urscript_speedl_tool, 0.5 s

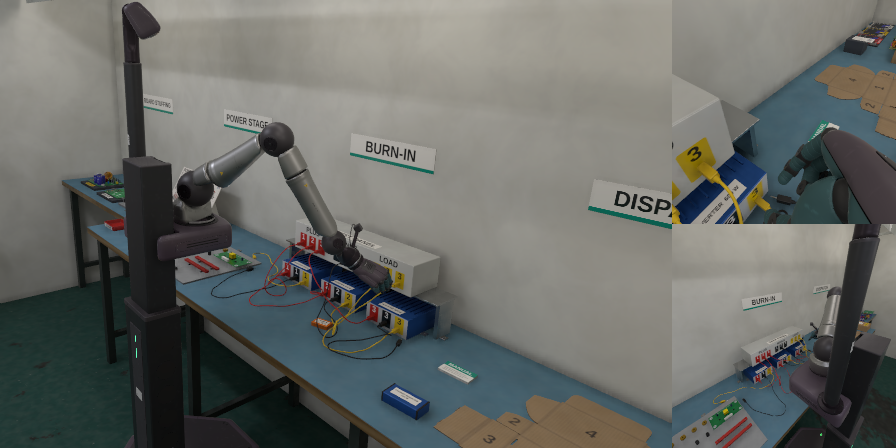R 183 690 1581, 27 82 50, 87 1 -48, 15, tips 15 26 124, 15 68 126, 6 43 74, -10 40 66, -21 39 59. Base. Camera 887, 2 29 96, 100 -5 0

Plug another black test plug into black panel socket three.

speedl(in_tool([-0.078, 0.109, 0.036, 0.06, 0.02, -0.09]), a=5)
rq_move(216)
set_thumb([0.000, 0.000, 0.000])
set_index([0.000, 0.000, 0.000])
set_middle([0.000, 0.000, 0.000])
set_ring([0.000, 0.000, 0.000])
set_little([0.000, 0.000, 0.000])
set_base([0.000, 0.000, 0.000])
